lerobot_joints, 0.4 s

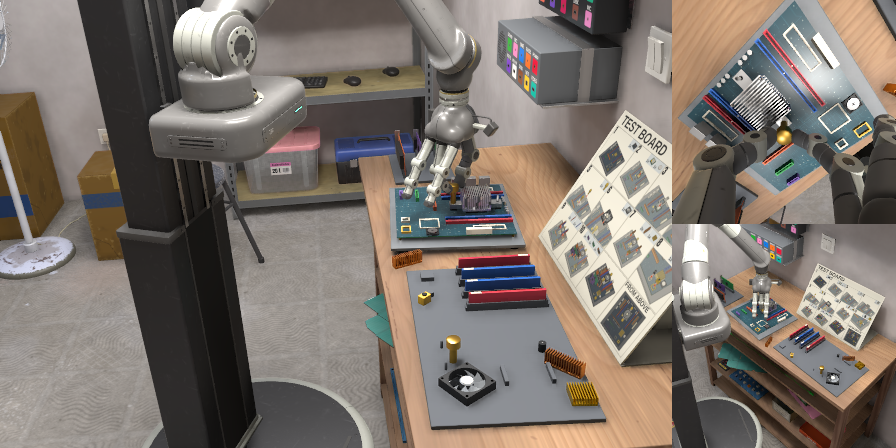R joints -75 52 -46 118 51 45 92, 434 273 92, 0 0 -100, -46 -89 0, 16, tips 0 -21 175, 30 115 165, 0 19 177, -30 114 165. Torso joints 880. Base. Camera 713 -1104 717, -33 83 -46, 94 34 -7
{"j1.pos": -75.1, "j2.pos": 51.9, "j3.pos": -45.7, "j4.pos": 118.1, "j5.pos": 51.1, "j6.pos": 45.2, "j7.pos": 91.7, "grip.pos": 10, "thumb_x.pos": 0.0, "thumb_y.pos": -20.6, "thumb_z.pos": 174.8, "index_x.pos": 30.3, "index_y.pos": 114.6, "index_z.pos": 165.5, "middle_x.pos": 0.0, "middle_y.pos": 18.7, "middle_z.pos": 177.2, "ring_x.pos": -30.3, "ring_y.pos": 114.0, "ring_z.pos": 165.4, "t1.pos": 879.7, "forward.pos": 0.0, "left.pos": 0.0, "turn_left.pos": 0.0}

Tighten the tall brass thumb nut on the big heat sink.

{"j1.pos": -80.0, "j2.pos": 56.3, "j3.pos": -52.2, "j4.pos": 118.3, "j5.pos": 55.9, "j6.pos": 51.8, "j7.pos": 119.6, "grip.pos": 0, "thumb_x.pos": 0.0, "thumb_y.pos": 6.1, "thumb_z.pos": 161.9, "index_x.pos": 30.3, "index_y.pos": 105.2, "index_z.pos": 171.4, "middle_x.pos": 0.0, "middle_y.pos": -22.5, "middle_z.pos": 153.5, "ring_x.pos": -30.3, "ring_y.pos": 101.1, "ring_z.pos": 173.7, "t1.pos": 879.9, "forward.pos": 0.1, "left.pos": 0.0, "turn_left.pos": 0.0}
